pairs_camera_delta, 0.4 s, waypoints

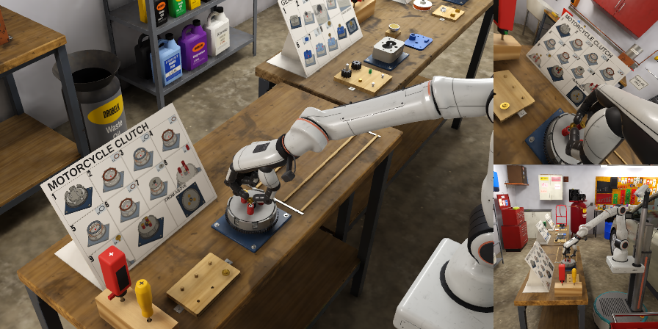R 10 90 1443, -3 75 66, -92 -28 27, 2, tips 24 48 154, 26 80 157, 9 63 93, -14 60 83, -31 58 76. Base. Camera 1108, 0 -76 -65

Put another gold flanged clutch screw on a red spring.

position x=+0 y=+7 z=+8 rotation rx=-0.5 ry=-0.3 rz=+0.3 grip=-2 thumb thumb_x=+1 thumb_y=+4 thumb_z=-2 index index_x=+1 index_y=-4 index_z=-2 middle middle_x=+0 middle_y=+0 middle_z=+0 ring ring_x=+0 ring_y=+0 ring_z=+0 little little_x=+0 little_y=+0 little_z=+0 | base forward=+0 left=+0 turn_left=+0.0
